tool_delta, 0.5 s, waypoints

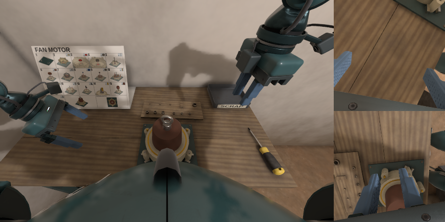R 196 217 244, -1 100 0, 11 0 -99, 30. L -290 350 227, 44 89 11, 28 -2 -96, 110. Base. Head 0 49. Camera 491, 0 75 66, 100 0 0

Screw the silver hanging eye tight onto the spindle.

R566502497499501488500 L500500500500500500500 B500500500
